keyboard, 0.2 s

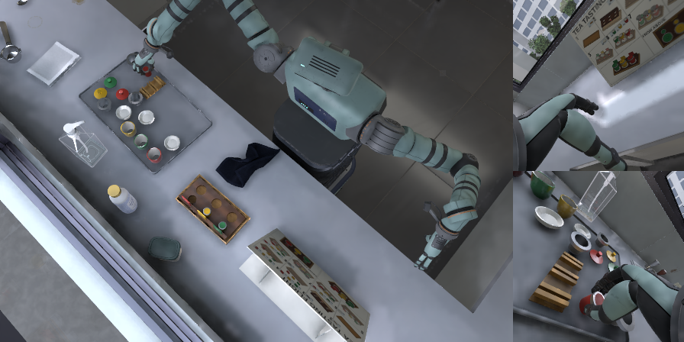R -405 1442 931, 0 100 0, -89 0 -45, 21, tips 13 24 104, 18 55 105, 4 59 105. L 548 1334 211, -1 100 0, 40 0 92, 81, tips 13 10 103, 18 -89 104, 3 -89 105. Base. Camera 1479, 2 94 34, 100 -2 0

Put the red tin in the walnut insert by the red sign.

R> r4 s1 x15
